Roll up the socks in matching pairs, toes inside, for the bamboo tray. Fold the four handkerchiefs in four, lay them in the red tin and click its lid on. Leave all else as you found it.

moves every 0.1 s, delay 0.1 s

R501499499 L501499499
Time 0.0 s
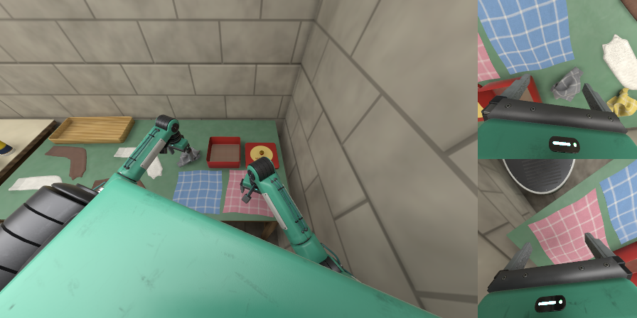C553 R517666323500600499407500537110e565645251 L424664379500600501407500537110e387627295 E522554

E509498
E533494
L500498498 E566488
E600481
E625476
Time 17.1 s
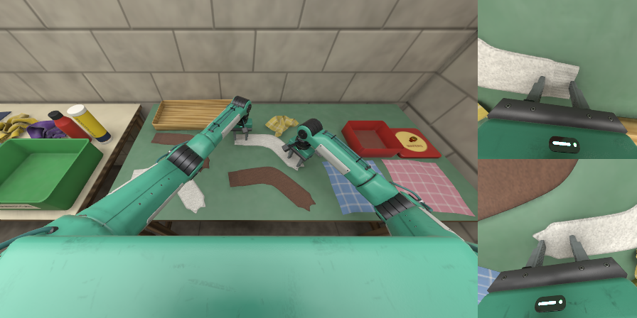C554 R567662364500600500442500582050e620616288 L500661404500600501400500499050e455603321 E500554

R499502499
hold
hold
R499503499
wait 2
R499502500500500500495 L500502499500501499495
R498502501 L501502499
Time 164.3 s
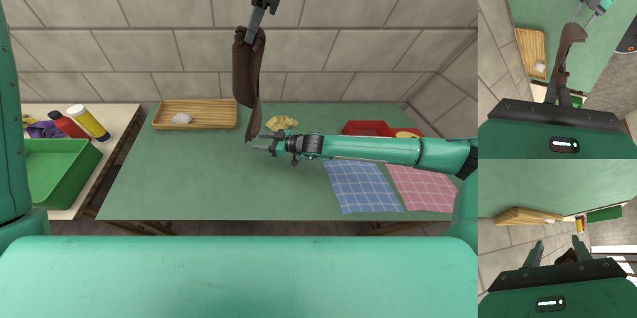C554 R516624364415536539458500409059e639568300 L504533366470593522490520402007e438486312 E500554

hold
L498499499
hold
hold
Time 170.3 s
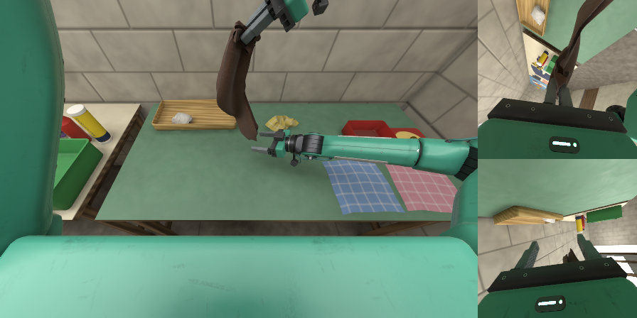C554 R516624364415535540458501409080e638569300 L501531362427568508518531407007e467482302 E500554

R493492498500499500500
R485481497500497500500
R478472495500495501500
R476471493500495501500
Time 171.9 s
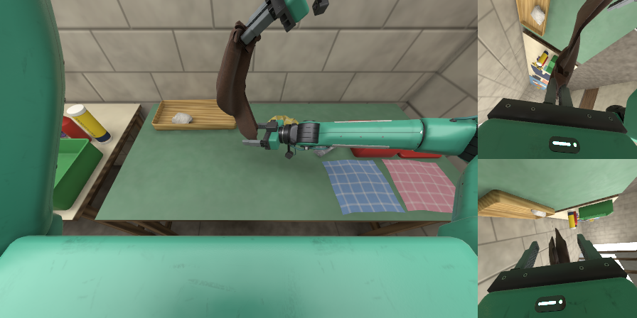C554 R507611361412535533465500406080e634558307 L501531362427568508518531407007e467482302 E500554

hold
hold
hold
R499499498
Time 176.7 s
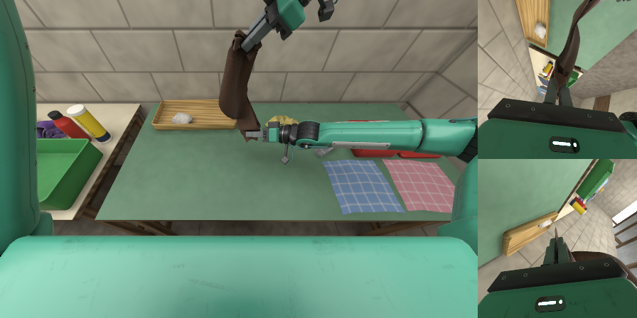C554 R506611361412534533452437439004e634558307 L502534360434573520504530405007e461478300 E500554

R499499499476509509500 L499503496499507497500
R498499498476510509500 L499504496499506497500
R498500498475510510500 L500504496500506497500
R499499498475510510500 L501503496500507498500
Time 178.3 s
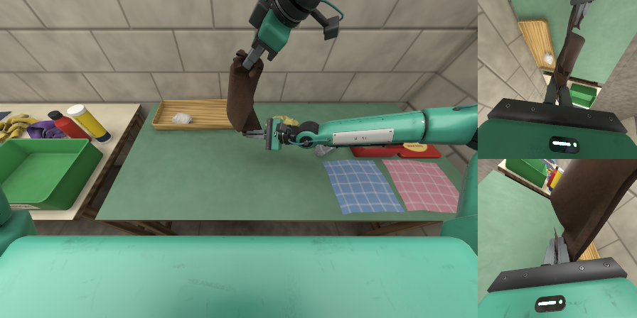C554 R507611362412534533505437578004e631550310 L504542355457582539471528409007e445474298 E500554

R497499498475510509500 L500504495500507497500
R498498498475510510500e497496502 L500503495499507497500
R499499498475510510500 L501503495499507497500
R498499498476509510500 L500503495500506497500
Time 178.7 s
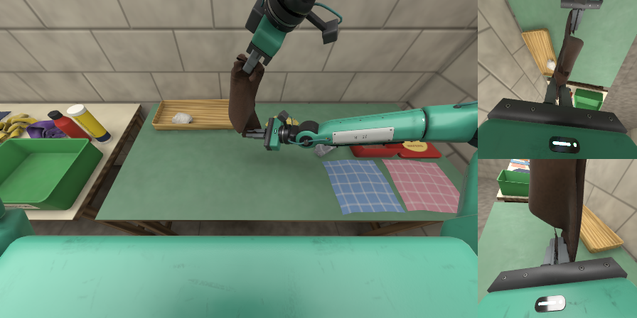C554 R507611362412534533524471593004e631549310 L504544354465584542463529412007e440474299 E500554

R498500498477509509500 L500503496500506498500
R498499498485506505500 L500502497500504499500
hold
hold
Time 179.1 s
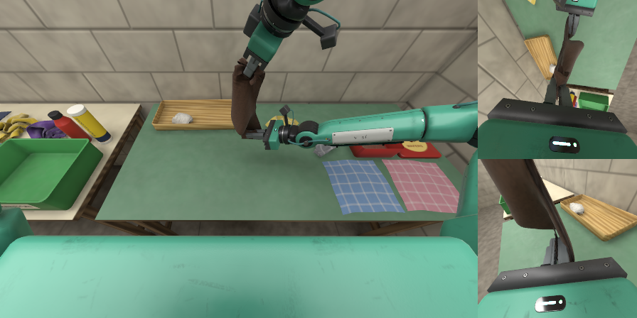C554 R507611361412535533535499594004e631549310 L505545353470584545458530415007e437474299 E500554

hold
hold
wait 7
R498499498490504504500e497498502 L499501498
R498499498479508508500 L500503498
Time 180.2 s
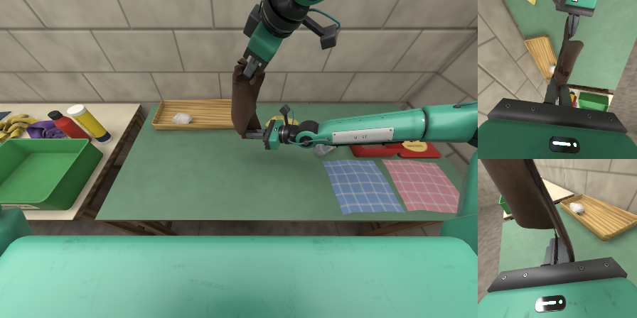C554 R507611361412535533535500594004e631548310 L505545353470584544458530414007e437474299 E500554

R498499498475510510500 L500505498
R499500498475510510500 L500505498
R499500498475510510500 L500504498
R498499499475510510500 L500504498
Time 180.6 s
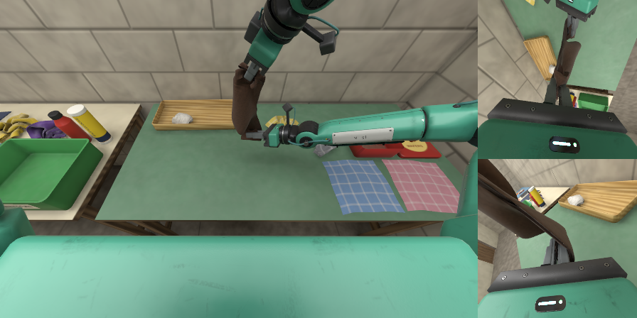C554 R507611361412534533545538581004e631548310 L506548352470584544458530414007e437474300 E500554

R498499498475510509500 L500504498
R498499498475510509500 L500504498
R498499498475510510500e498497502 L501504498
R498499498475510510500 L501504498
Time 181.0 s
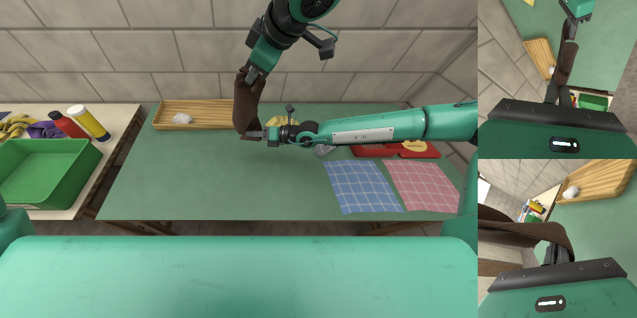C554 R507611362412535533548570554004e631548310 L506550352470584544458530414007e438475301 E500554

R498499498475510509500 L500504498
R498500498475510509500e498501501 L500504498
R498500498475510510500 L500504497
R498499498475510510500e499499501 L500504497
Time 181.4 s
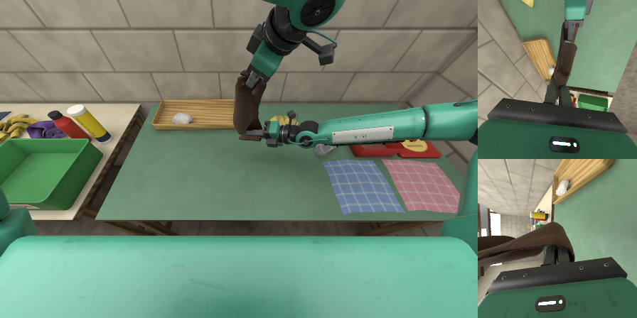C554 R507611362412535533542589517004e630547311 L507552352470584545458530414007e439475301 E500554

R499499498476510509500 L500504498
R498499498476510510500e498498502 L500505498
R498500498475510510500 L500505498
R498499498475509510500e498498502 L500504498
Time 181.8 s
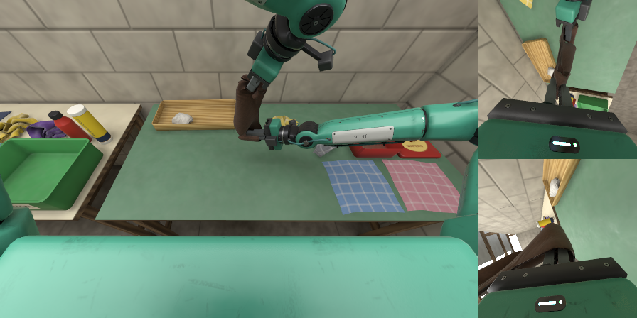C554 R507611362412534533528593478004e630547311 L507554351470584544458530414007e440476302 E500554

R498499498475509509500 L501504497
R498499498475510509500 L501504497
R498499498475510510500e499501501 L500504498
R498499498476510510500 L500504498
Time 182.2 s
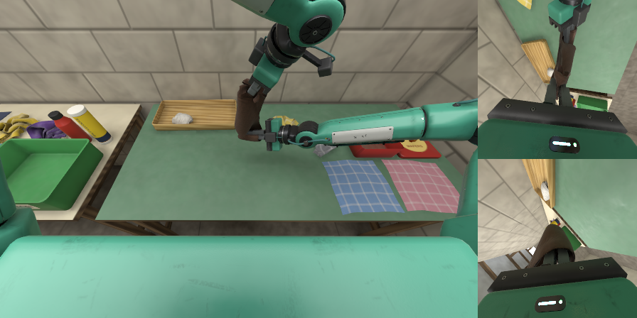C554 R507611362412535533510581442004e630547311 L508557351470584544458530414007e441477303 E500554

R498499498475510509500e498500501 L500504498
R498499498475510509500e497499502 L500504498
R498499498475509510500e498498502 L500504498
R498499497475509510500 L500504498
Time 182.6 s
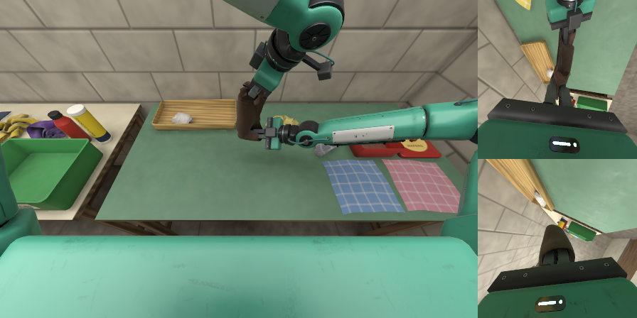C554 R507611362412535533490555417004e630547311 L508558351470584544458530414007e442477303 E500554

R498499498475510510500 L501504498
R498499498475510510500 L500505498
R498499498475510510500 L500504498
R498499498477509509500 L500504498
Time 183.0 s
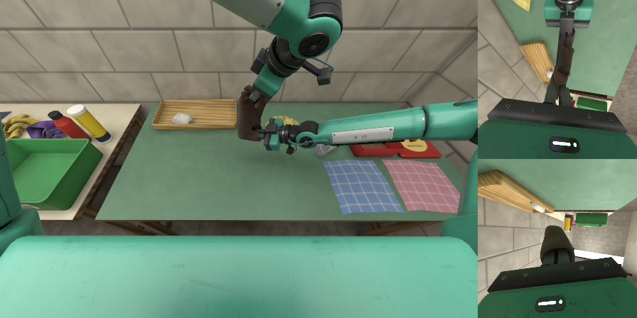C554 R507611362412534533474524406004e630547311 L509561350470584544458530414007e443478304 E500554

R498499498485506505500
hold
hold
hold
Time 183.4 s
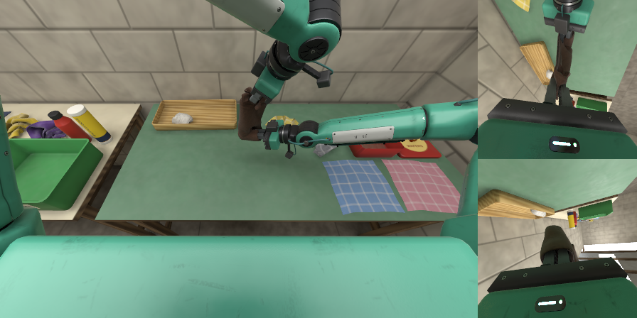C554 R507611362412535533465501406004e630547311 L509562350470584544458530414007e443479305 E500554

hold
hold
R497499497
hold
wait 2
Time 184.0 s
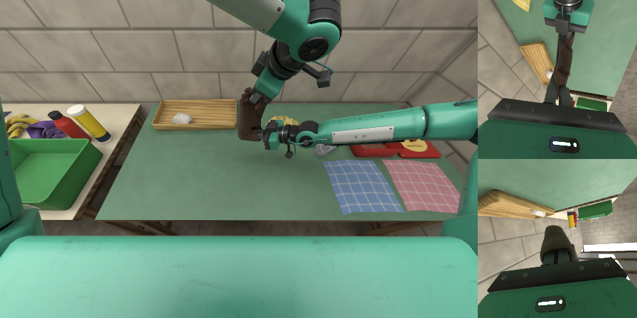C554 R507611361412535533465501406004e630547311 L509562350470584544458530414007e443479305 E500554

R498500498496502502500 L498500499499500499500
R496500497492503504500e506523495 L498502499499500498500e497503503
R497499498491504504500e514547485 L498502499e497501501
R500499498491504503500e512541486 L498502499500501498500e497501501
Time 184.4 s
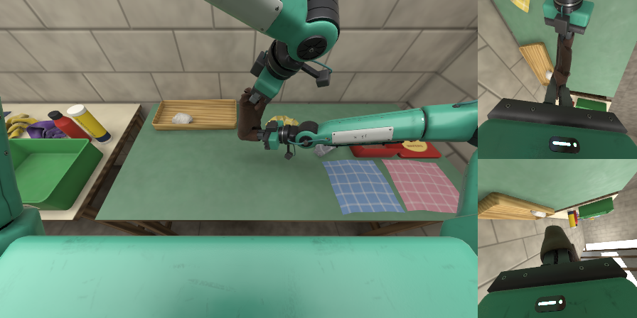C554 R506611361412535533464497407004e631550310 L509562350471585544458530414007e443479305 E500554

R501499498489505504500e505516495 L498502499499500497500
R497498498484506507500e499498501 L496504500499500496500
R496499498480508508500 L495506501498500496500
R497498498479508508500 L495506501498500496500
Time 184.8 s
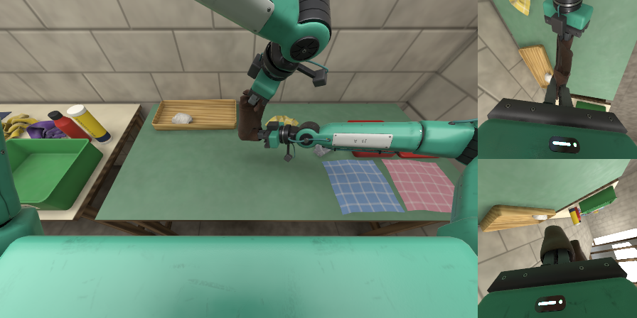C554 R507611361412534533458476413004e634559307 L508564351475587543460531414007e440479306 E500554

R498499498479508508500 L497506501498500495500
R499499498479508508500 L498506500499501495500
R499499498479508508500 L497506500499501496500
R499498499479508508500 L496505500498500496500
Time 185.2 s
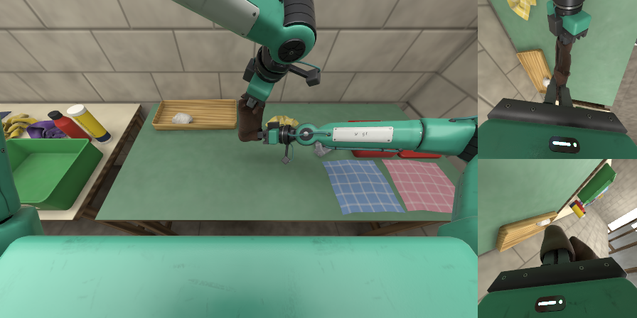C554 R506611361412535533453446430004e634558307 L508567351480589540461531413007e436481307 E500554

R498499499480508508500 L496505501498500495500
R498499499480509508500 L496506501498500495500
R499499498479509508500 L496506500499500495500
R499499498479508508500 L496505500499500496500
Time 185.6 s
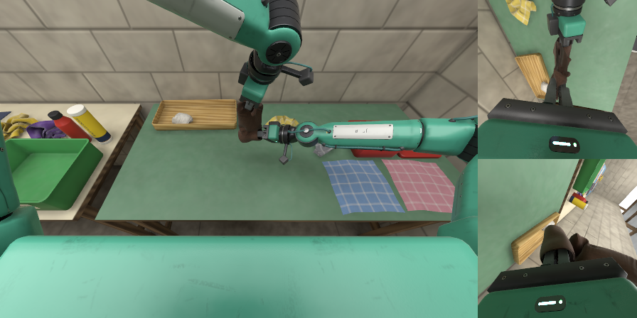C554 R506611361412535533453423456004e634558307 L506570352486591538463531412007e431484310 E500554

R499499499479508508500 L497505500498500496500
R499499499480508508500 L497505500498500496500
R499499499480508508500 L496506501498500495500
R499499499480508509500 L496506501498500495500
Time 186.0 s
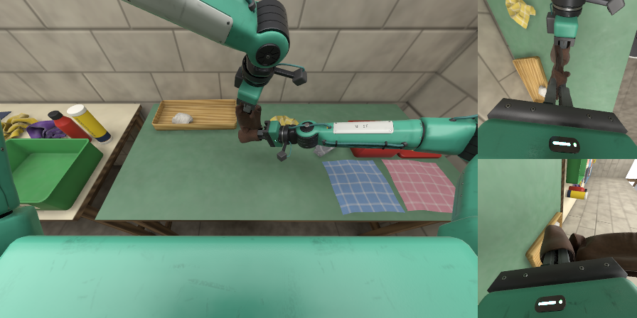C554 R506611361412535533459409488004e634557307 L506572353492593536465531411007e427486311 E500554

R499498499480508508500 L496505500499500495500
R499499499479508508500 L497505500499500496500
R499499499479508508500 L496505500498500496500
R499499499479508508500 L496506501498500495500
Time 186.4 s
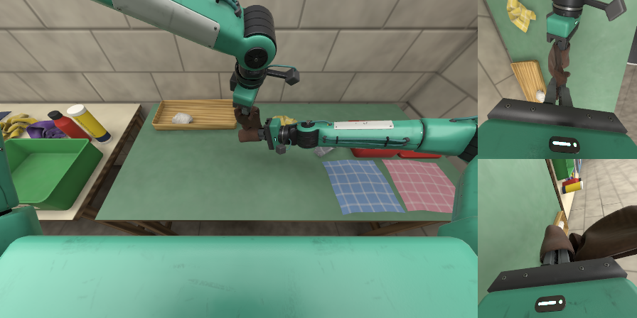C554 R507611361412535533471407520004e634558307 L504575353498594534468531411007e422489313 E500554

R499499499480508508500 L496505501499500495500
R499499499480508508500 L496505500499500496500
R499499499479508508500 L497505500498501496500
R499499499479508508500 L497505500498501495500e491507503
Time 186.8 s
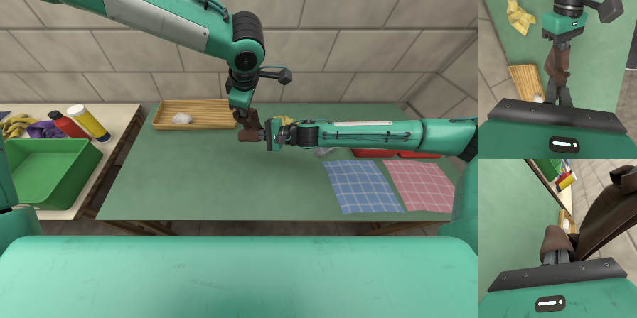C554 R507611361412535533485415551004e634558307 L503578354504595532470531410007e418492314 E500554

R499499499480508508500 L497506501498500495500e491507502
R499499499480508508500 L496506500498500496500e491508503
R499499499484507506500 L497504500499500497500e492508504
R499499499492504503500
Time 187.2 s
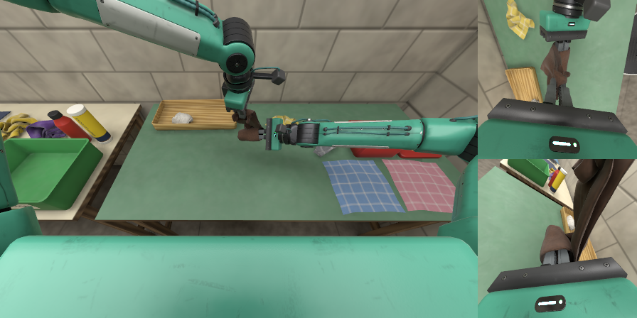C554 R507611361412535533502434575004e634558307 L502580355511595529471530409007e414494315 E500554

R499500498498501501500 L499499499500500499500
hold
hold
R499499499
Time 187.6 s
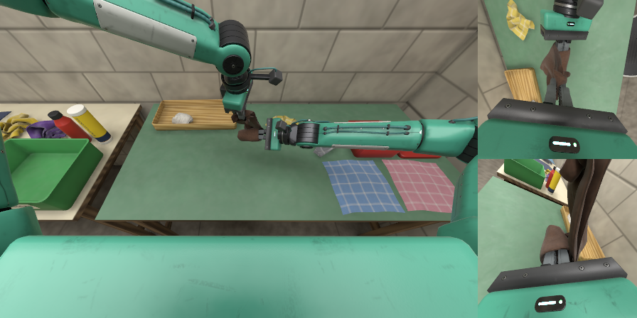C554 R506611361412535533506439579004e634559307 L502581355512595528472531409007e412495315 E500554

hold
R500499500
hold
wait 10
R499499499492503503500 L499502498501500498500
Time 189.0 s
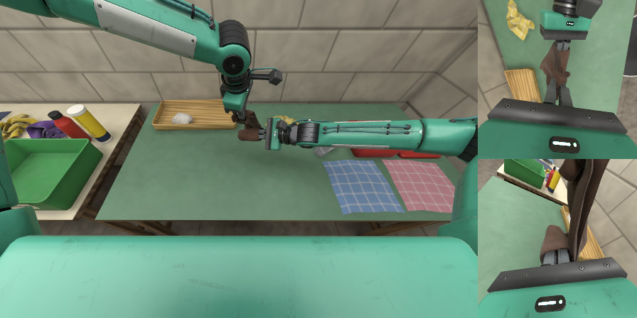C554 R507611361412535533506439579004e634558307 L502581355512595528472531409007e412495315 E500554

R499499499485506506500 L499505498501499496500
R499499499482507507500 L499507498501499495500
R499499499482507507500 L499507498501500495500
R499499499483507507500 L499506498501500495500
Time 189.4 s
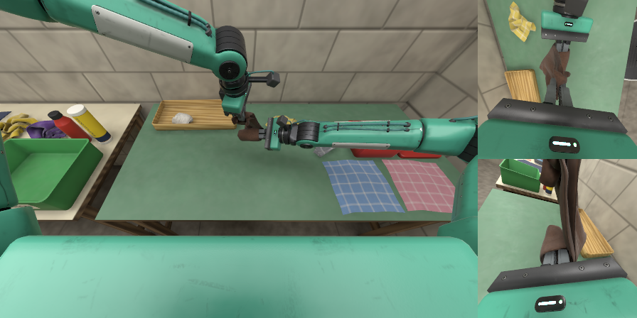C554 R507611361412535533515454588004e634558307 L502583355516594529474533409007e410496315 E500554

R499499499483507507500 L499506497501500495500
R499499498482507507500 L499506497501499495500
R499499498482507507500 L499506498501499495500
R498499498482507507500e492480509 L499506498501500495500e496505501
